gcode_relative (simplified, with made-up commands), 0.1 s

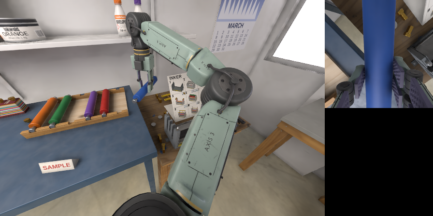R 727 -71 1093, 1 0 -100, -56 -83 -1, 37. Base. Head -15 39. Camera 239 -23 1355, 74 -21 -64, -27 -96 0

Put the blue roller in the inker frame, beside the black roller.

G91 G1 X-10.5 Y-21.3 Z2.2 A-0.2 B0.2 C-5.0 S1.3
